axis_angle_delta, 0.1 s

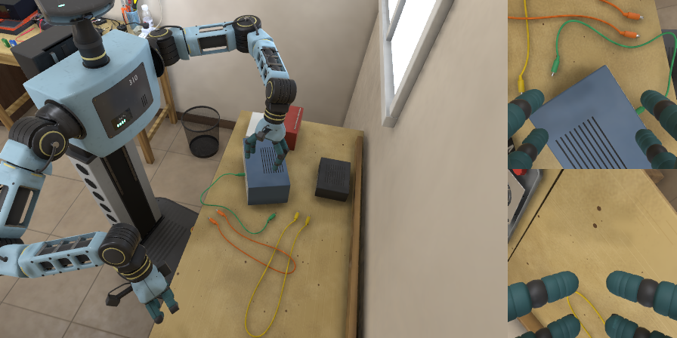R 491 -368 134, 46 -12 -88, -76 45 -47, 17, tips 19 -17 109, 19 17 109, -19 17 109, -19 -17 109. L 500 117 204, -4 -30 -95, -100 1 4, 76, tips 19 46 131, 19 -46 131, -19 -46 131, -19 46 131. Base. Camera 766 -495 946, -28 58 -77, 89 46 2

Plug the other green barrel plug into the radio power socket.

right position: 0.0 -0.1 0.0; gripper: 1.8; thumb: 0.0 0.0 0.0; index: 0.0 0.0 0.0; middle: 0.0 0.0 0.0; ring: 0.0 0.0 0.0
left position: 0.0 -0.1 0.0; gripper: 7.6; thumb: 0.0 -0.1 -0.1; index: 0.0 0.0 -0.1; middle: 0.0 0.0 0.0; ring: 0.0 0.1 0.0
base: 0.0 0.1 0.0
